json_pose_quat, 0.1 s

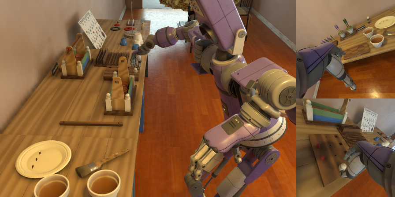R 245 -778 877, 13 6 -99, 38 -93 0, 39, tips 15 20 124, 22 74 126, 4 73 125, -13 74 122. L 342 442 1192, 0 0 -100, -100 0 0, 96, tips 15 12 123, 21 -106 124, 4 -106 125, -13 -107 122. Base. Camera 629 852 1663, -24 -82 -53, -96 27 1
{"right": {"position": [0.245, -0.778, 0.877], "rotation": [0.015, -0.979, -0.193, -0.069], "gripper": 0.039, "thumb": [0.015, 0.020, 0.124], "index": [0.022, 0.074, 0.126], "middle": [0.004, 0.073, 0.125], "ring": [-0.013, 0.074, 0.122]}, "left": {"position": [0.342, 0.442, 1.192], "rotation": [0.001, 0.707, -0.707, 0.000], "gripper": 0.096, "thumb": [0.015, 0.012, 0.123], "index": [0.021, -0.106, 0.124], "middle": [0.004, -0.106, 0.125], "ring": [-0.013, -0.107, 0.122]}, "base": [0.000, 0.000, 0.000]}

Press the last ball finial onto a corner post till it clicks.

{"right": {"position": [0.245, -0.778, 0.860], "gripper": 0.038, "middle": [0.004, 0.074, 0.124], "ring": [-0.012, 0.073, 0.122]}}
